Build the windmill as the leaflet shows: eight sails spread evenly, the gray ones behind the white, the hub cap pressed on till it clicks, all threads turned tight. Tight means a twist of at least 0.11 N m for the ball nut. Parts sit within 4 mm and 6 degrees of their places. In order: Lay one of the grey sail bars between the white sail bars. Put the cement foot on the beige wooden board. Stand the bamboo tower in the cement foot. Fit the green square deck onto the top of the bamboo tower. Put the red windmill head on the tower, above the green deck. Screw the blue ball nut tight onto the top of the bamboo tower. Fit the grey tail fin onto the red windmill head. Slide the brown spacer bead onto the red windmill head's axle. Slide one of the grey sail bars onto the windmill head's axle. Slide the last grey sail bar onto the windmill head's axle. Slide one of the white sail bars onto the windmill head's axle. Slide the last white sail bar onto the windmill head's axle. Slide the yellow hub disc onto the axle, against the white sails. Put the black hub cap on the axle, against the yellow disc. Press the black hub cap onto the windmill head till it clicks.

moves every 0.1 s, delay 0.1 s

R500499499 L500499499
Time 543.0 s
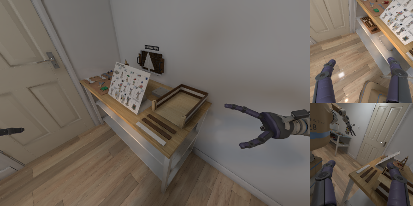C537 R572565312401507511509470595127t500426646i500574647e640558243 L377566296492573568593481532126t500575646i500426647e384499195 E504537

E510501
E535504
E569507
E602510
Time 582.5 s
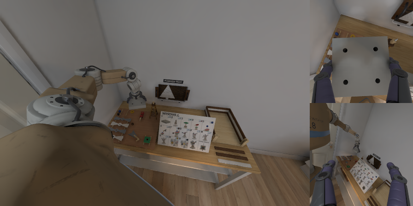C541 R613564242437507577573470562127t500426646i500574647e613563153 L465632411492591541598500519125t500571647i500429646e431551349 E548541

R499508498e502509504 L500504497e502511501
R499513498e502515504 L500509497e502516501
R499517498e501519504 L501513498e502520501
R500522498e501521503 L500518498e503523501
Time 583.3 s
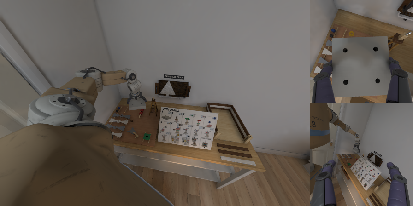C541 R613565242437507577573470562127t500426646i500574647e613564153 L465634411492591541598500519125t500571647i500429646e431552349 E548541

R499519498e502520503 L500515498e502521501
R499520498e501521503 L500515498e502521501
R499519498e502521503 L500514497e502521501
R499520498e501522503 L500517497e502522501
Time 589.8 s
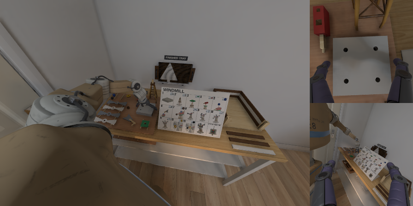C541 R612564242437507577573470562127t500426646i500574647e613564154 L484646408511592538597499475126t500586639i500415640e436560349 E548541

L499472495
L499475495
L499480497
L499488498
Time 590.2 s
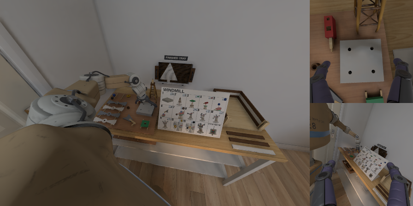C541 R612564242437507577573470562127t500426646i500574647e613564154 L484636406511592538597499475126t500586639i500415640e433555350 E548541

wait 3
Lt500499500
Lt500497502i500503502
Lt500493505i500507505
Lt500491506i500509506
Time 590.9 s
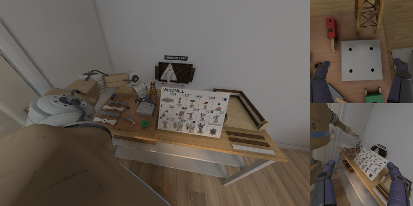C541 R612564242437507577573470562127t500426646i500574647e613564154 L484635406511592538597499475126t500584640i500416641e433555350 E548541

Lt500492505i500509505
Li500506503
L500498499
Lt500499500
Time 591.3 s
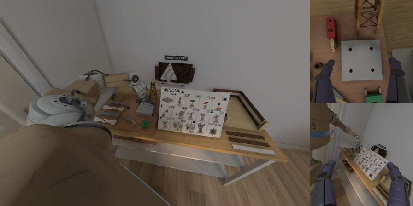C541 R612564242437507577573470562127t500426646i500574647e613564154 L484635406511592538597499475126t500575646i500425646e433555350 E548541

hold
L500497499501496498500t500488500i500512500
L500495500503489496500t500488500
L501491501505479492500t500489500i500511500
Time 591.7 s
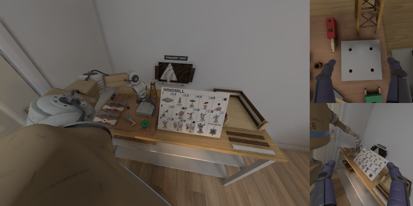C541 R612564242437507577573470562127t500426646i500574647e613564154 L484635406511591539598497479119t500568647i500433647e432555349 E548541

L502487501508470488500t500493499i500510499
L502485500509464483500t500494500i500511500
L502484501511461479500t500495500i500511500
L502484501511462476500t500494500i500512500
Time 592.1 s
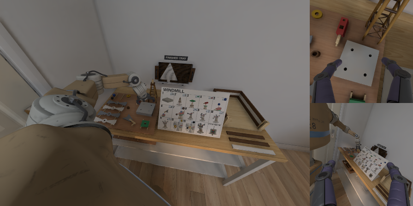C541 R612564242437507577573470562127t500426646i500574647e613564154 L485630407508585553595478521095t500558646i500446647e430556348 E548541

L502483500510463473500t500493500i500505500
L501483500510464470500t500492500i500505500
L501484500509466468500t500492500i500504500
L501484500508468467500t500501500i500502500
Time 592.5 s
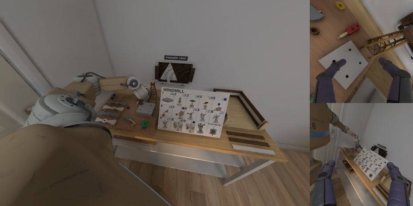C541 R612564242437507577573470562127t500426646i500574647e613564154 L485623408507573568556441558079t500549646i500454647e426557347 E548541

L501485500507470466500t500498500i500511499
L502485500506471463500i500501500
L502485500506473462500t500496500
L502484500505474462500t500500499i500498500
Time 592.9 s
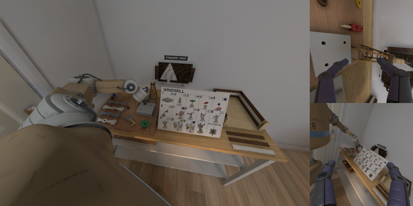C541 R612564242437507577573470562127t500426646i500574647e613564154 L486617409509562578493422562070t500547646i500460646e423557345 E548541

L503485500503474460500t500497500i500498500
L503485501502476459500t500498500
L502485501502477459500
L502486501501478459500
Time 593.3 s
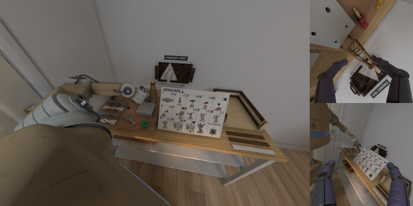C541 R612564242437507577573470562127t500426646i500574647e613564154 L488611410512552584432442545070t500544646i500457647e420556343 E548541

L502487501499479458500
L502487502498479458500
L503487502497480458500
L503488502497480458500
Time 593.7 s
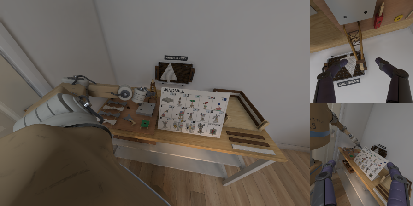C541 R612564242437507577573470562127t500426646i500574647e613564154 L489606411514546587402495518070t500544646i500457647e418557342 E548541

L503489502496480457500e499504498
L502490502495481458500
L503489503494481457500
L502491503493481458500
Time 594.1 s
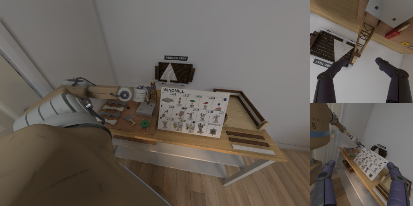C541 R612564242437507577573470562127t500426646i500574647e613564154 L490602412516543589412547493070t500544646i500457647e418559341 E548541

L502491503492481458500
L502492503491480457500
L502492503491480458500
L502493503491480459500
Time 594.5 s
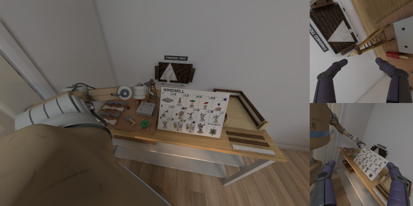C541 R612564242437507577573470562127t500426646i500574647e613564154 L492599414518544588468587463070t500544646i500457647e418570337 E548541

L502494503490479459500
L502495504490479460500
L501495504489478460500
L501495504489478461500e534533486
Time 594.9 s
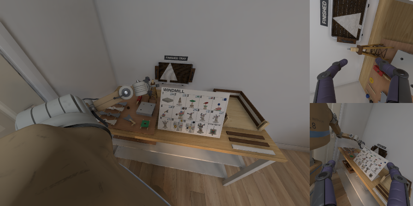C541 R612564242437507577573470562127t500426646i500574647e613564154 L493598416518547587534580450070t500544646i500457647e428588329 E548541

L501497504489477462500
L501498504488476462500
L501498504488475463500
L501499504489476466500
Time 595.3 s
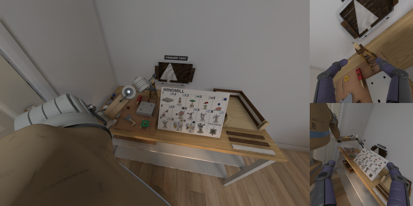C541 R612563242437507577573470562127t500426646i500574647e613564154 L494597417517553583584537460070t500544646i500457647e445597324 E548541

L500500504490479472500
L500503507493486481500
L501507512497493491500
L501507513
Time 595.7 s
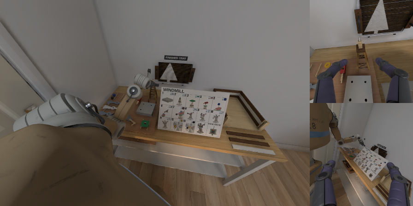C541 R612564242437507577573470562127t500426646i500574647e613564154 L494599420515558580598500481070t500544646i500457647e453598324 E548541

hold
L499500501
hold
hold
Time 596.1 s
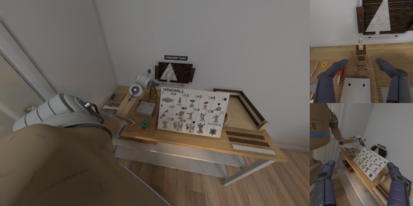C541 R612564242437507577573470562127t500426646i500574647e613564154 L495601423515558580598500482070t500544646i500457647e453597325 E548541

hold
L500503506t500495500i500505500
L501507514
L502510519501500499500t500495500i500505500e503492510
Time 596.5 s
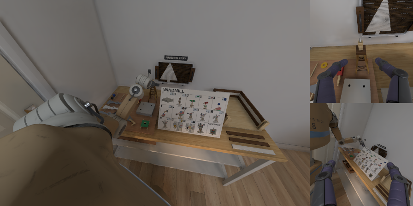C541 R612564242437507577573470562127t500426646i500574647e613564154 L495602426515557581598500482064t500540646i500460647e454597326 E548541

L503510520t500495500i500505500
L502507518t500495500i500505500
L502505516t500495500i500505500
L502502513t500495500i500505500
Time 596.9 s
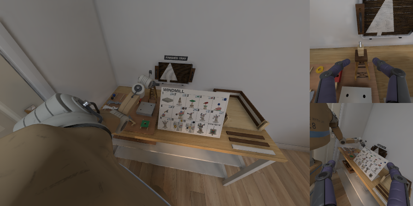C541 R612564242437507577573470562127t500426646i500574647e613565154 L497606434515557581598500482053t500535646i500465647e456594330 E548541

L502501511t500495500i500505500
L500500506t500495500i500505500
Lt500495500i500505500
Lt500494500i500505500
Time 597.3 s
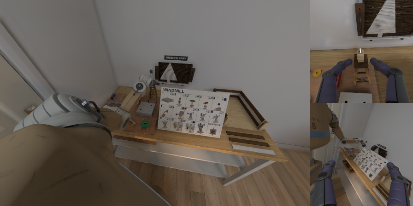C541 R612564242437507577573470562127t500426646i500574647e613565154 L497607437515557581598500482041t500529646i500471647e457592331 E548541

L499498499t500494500i500505500
Lt500494500i500505500
Lt500494500i500505500
Lt500498499i500502499
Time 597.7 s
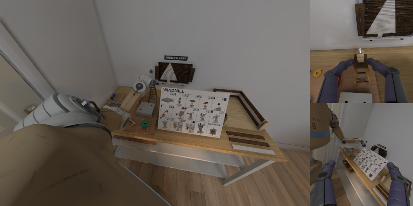C541 R612564242437507577573470562127t500426646i500574647e613565154 L497607437515557581598500482031t500522647i500475647e457592331 E548541

Lt500491496i500514495
Lt500483493i500527490
Lt500477490i500534485
Lt500478491
hold
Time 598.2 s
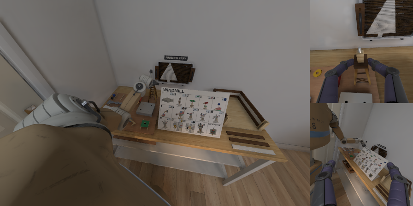C541 R612564242437507577573470562127t500426646i500574647e613564154 L497607437515557581598500482028t500521646i500477646e457592331 E548541

L499497499
L499488500
L499477499
L499470495501497502500
L497466488501495504500
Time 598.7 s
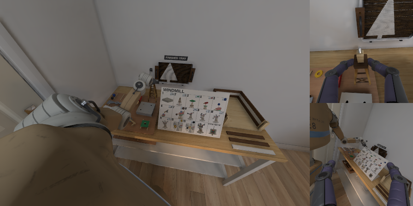C541 R612564242437507577573470562127t500426646i500574647e613564154 L497601437515557581598500482028t500521646i500477646e458590333 E548541

L490469470500495503500
L483475453499498501500
L478481444498502499500
L475486444498505498500
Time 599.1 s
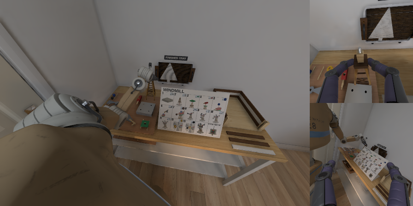C541 R612564242437507577573470562127t500426646i500574647e613564154 L492590423509557582599503486027t500521646i500477646e452595328 E548541

L477498455499507498500
L482510469500508498500
L488517483
L494517494
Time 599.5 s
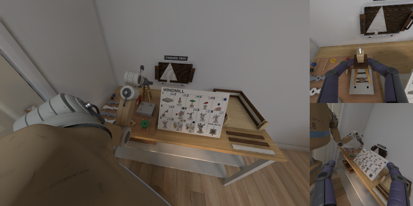C541 R612564242437507577573470562127t500426646i500574647e613564154 L485590406520557580597499476027t500521646i500477646e467604311 E548541

L496512499500500501500
hold
hold
hold
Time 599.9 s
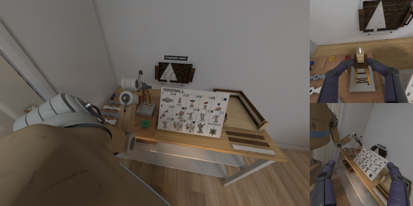C541 R612564242437507577573470562127t500426646i500574647e613564154 L484594406520557580597500476027t500521646i500477646e466605308 E548541

hold
hold
hold
hold
L498499500
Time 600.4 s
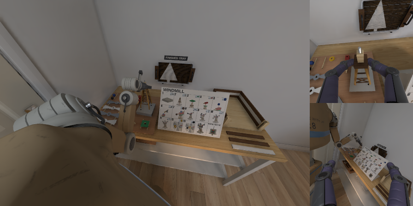C541 R612564242437507577573470562127t500426646i500574647e613564154 L484594406520557580597500476027t500521646i500477646e466605308 E548541

L498499501
hold
hold
hold
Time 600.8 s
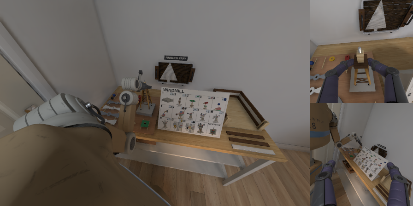C541 R612564242437507577573470562127t500426646i500574647e613564154 L484594406520557580597500476027t500521646i500477646e466605308 E548541

L498503500
L497508501
L497510501
L498508500
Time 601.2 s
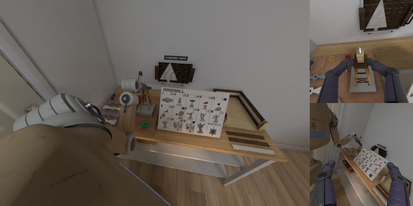C541 R612564242437507577573470562127t500426646i500574647e613564154 L484597406520557580597500476027t500521646i500477646e467606307 E548541

L498505500
hold
hold
hold
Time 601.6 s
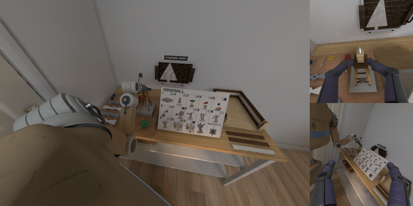C541 R612564242437507577573470562127t500426646i500574647e613564154 L484599407520557580597500476027t500521646i500477646e467606306 E548541

hold
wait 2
L499502499
L499505498501501500500
L499508498
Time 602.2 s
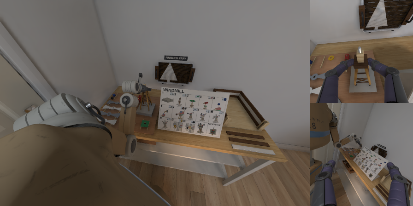C541 R612564242437507577573470562127t500426646i500574647e613564154 L484600406520557580597500476027t500521646i500477646e468606305 E548541

L498509499e500502495
L498509500
L498506500
hold
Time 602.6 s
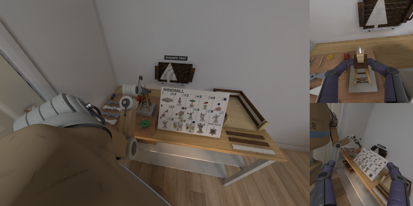C541 R612564242437507577573470562127t500426646i500574647e613564154 L484603406520556580597501475027t500521646i500477646e468607303 E548541

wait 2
Lt500483493i500525490
Lt500494498i500509497
Lt500501500i500499500
Lt500503500i500497500
Lt500505500i500496500
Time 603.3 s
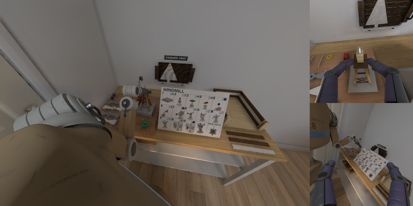C541 R612564242437507577573470562127t500426646i500574647e613564154 L484604406520556580597501475032t500523646i500474646e468607302 E548541

Lt500509500i500493500
hold
Li500497500
hold
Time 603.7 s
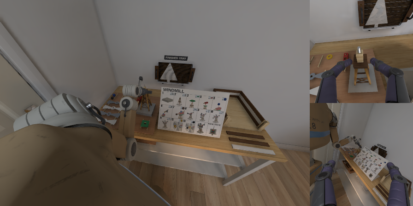C541 R612564242437507577573470562127t500426646i500574647e613564154 L484604406520556580597501475047t500532646i500468646e468607302 E548541

hold
L496494493t500507500i500494500
L494488485t500517500i500483500
L493484478
L493484476500499499500
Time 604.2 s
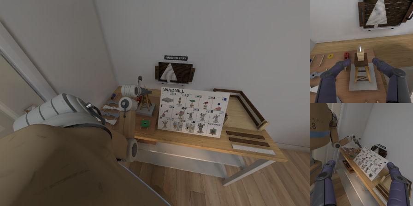C541 R612564242437507577573470562127t500426646i500574647e613564154 L483602403520556580597501475059t500539646i500463647e469607301 E548541

L494493480500495495500
L496505484500491491500
L500525483499492491500e403503489
L504544478498496494500e398490493
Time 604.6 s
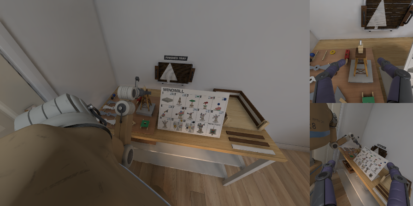C541 R612564242437507577573470562127t500426646i500574647e612564154 L481600394518554582598493483080t500549646i500452646e448610295 E548541

L505552468e430486488
L503549460497501501500e472495475
L500542455497501504500e497502462
L499538456497502506500
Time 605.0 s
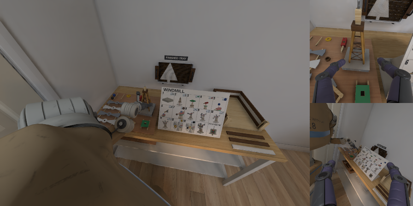C541 R612564242437507577573470562127t500426646i500574647e613564154 L483620380518557580598490485080t500549646i500452646e431607285 E548541

L499536463497502507500
L498533474497502507500
L499528486498501505500
L498522496
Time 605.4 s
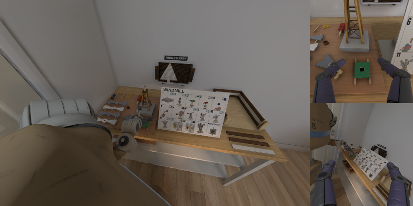C541 R612564242437507577573470562127t500426646i500574647e613564155 L483635367515561578598499482080t500549646i500452646e432606273 E548541

L499513500
hold
hold
hold
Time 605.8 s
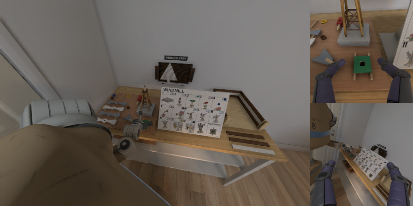C541 R612564242437507577573470562127t500426646i500574647e613564155 L483640366514562578598500482080t500549646i500452646e431606273 E548541

hold
L500505502t500494500i500506500
L501512504
L501517504
L501517503t500495500i500505500
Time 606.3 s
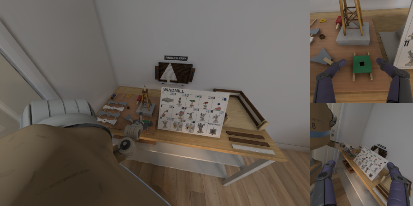C541 R613564242437507577573470562127t500426646i500574647e613564155 L483643367514562578598500482071t500544646i500456646e431606274 E548541

L500515502t500496500i500505500
L500512501t500495500i500505500
L499507500t500495500i500505500
Lt500495500i500505500
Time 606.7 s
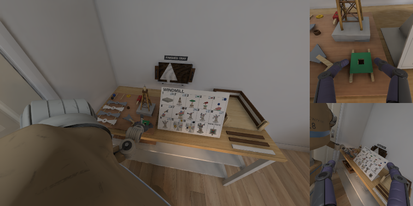C541 R612564242437507577573470562127t500426646i500574647e613564155 L484649368514562578598500482061t500539646i500461646e431606275 E548541

Lt500495500i500505500
Lt500495500i500505500
Lt500496500i500500501
Li500505500
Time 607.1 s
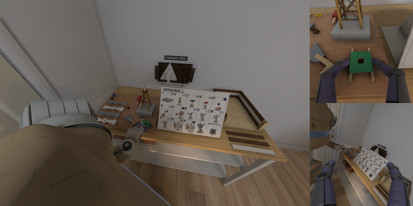C541 R612564242437507577573470562127t500426646i500574647e613564155 L484649368514562577598500482052t500533646i500465646e431606275 E548541

Lt500489498i500519496
Lt500480494i500532490
Lt500477493i500535488
Lt500476492i500535487
Li500535488
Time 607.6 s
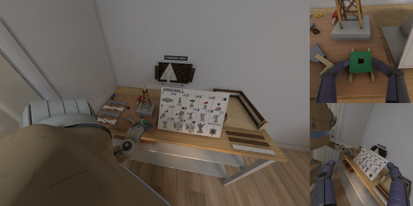C541 R612564242437507577573470562127t500426646i500574647e613564155 L484649368514562578598500482047t500531645i500467646e431606275 E548541

hold
L499493500
L499483500
L498474501500501501500e501501504
L498469503e502501507
